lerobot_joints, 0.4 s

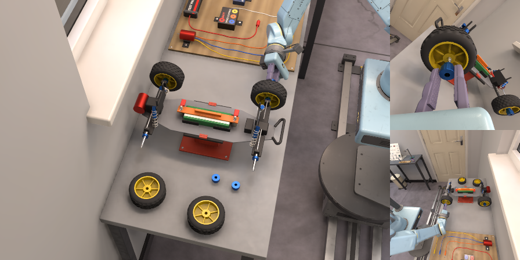R joints 31 53 38 120 55 74 -62, 493 175 138, -1 100 0, 50 1 86, 24. Torso joints 495. Base. Camera 463 1164 1301, 15 -53 -83, -97 -25 -2
{"j1.pos": 31.1, "j2.pos": 53.4, "j3.pos": 38.3, "j4.pos": 119.9, "j5.pos": 54.8, "j6.pos": 73.9, "j7.pos": -61.6, "grip.pos": 33, "t1.pos": 494.7, "forward.pos": 0.0, "left.pos": 0.0, "turn_left.pos": 0.0}

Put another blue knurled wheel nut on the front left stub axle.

{"j1.pos": 30.3, "j2.pos": 53.8, "j3.pos": 38.6, "j4.pos": 119.9, "j5.pos": 55.9, "j6.pos": 73.4, "j7.pos": -62.4, "grip.pos": 22, "t1.pos": 494.7, "forward.pos": 0.0, "left.pos": -0.1, "turn_left.pos": 0.0}
